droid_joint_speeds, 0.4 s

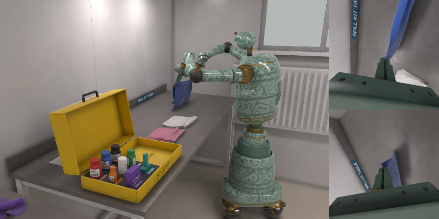R joints 127 30 -116 103 -116 76 -36, 573 -130 193, 44 1 -90, -90 1 -44, 3. L joints 98 39 -72 103 109 -116 9, 574 179 230, 44 0 -90, -90 0 -44, 2. Torso joints 289. Base. Camera -260 2138 667, 41 -86 -30, -90 -43 -1

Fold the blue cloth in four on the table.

[0.01, 0.01, 0.00, 0.06, -0.02, 0.01, 0.04, 1.00, 0.01, 0.02, -0.01, 0.05, 0.01, 0.00, 0.03, 1.00, 0.000, 0.000, 0.000, 0.000]
